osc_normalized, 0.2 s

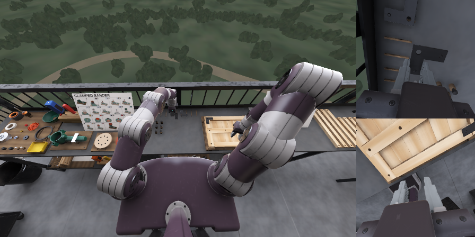R 302 -365 196, 1 -1 -100, -34 -94 1, 34. L 564 31 73, 0 0 -100, -100 1 0, 23. Base. Camera 12 0 870, 53 -2 -85, -3 -100 0

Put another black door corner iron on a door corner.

[0.000, -0.005, -0.003, 0.000, 0.000, 0.000, 0.28, 0.002, 0.000, -0.005, -0.002, 0.001, 0.005, 1.00, -0.010, -0.204, 0.002]
